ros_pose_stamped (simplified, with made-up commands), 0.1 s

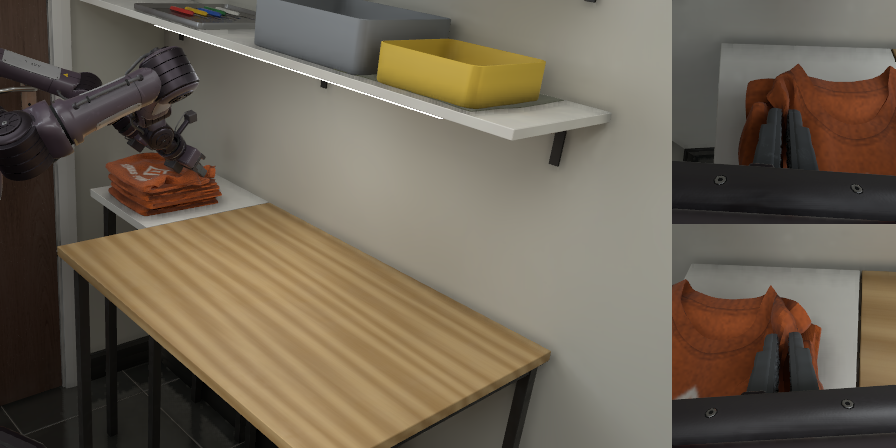R 679 -213 92, 77 -9 -63, -17 -98 -7, 8. L 741 -78 91, 63 -45 -63, -53 -85 7, 5. Base. Camera -885 -1226 722, 86 34 -37, 40 -91 10
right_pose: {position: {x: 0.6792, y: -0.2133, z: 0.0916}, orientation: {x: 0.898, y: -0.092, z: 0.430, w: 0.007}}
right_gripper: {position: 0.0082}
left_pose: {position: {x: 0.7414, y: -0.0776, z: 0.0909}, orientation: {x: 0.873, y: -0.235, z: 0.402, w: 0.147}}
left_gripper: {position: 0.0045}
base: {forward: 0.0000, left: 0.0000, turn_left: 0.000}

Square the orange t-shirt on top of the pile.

right_pose: {position: {x: 0.6783, y: -0.2133, z: 0.0958}, orientation: {x: 0.893, y: -0.094, z: 0.440, w: 0.003}}
right_gripper: {position: 0.0052}
left_pose: {position: {x: 0.7408, y: -0.0775, z: 0.0959}, orientation: {x: 0.869, y: -0.232, z: 0.409, w: 0.153}}
left_gripper: {position: 0.0038}
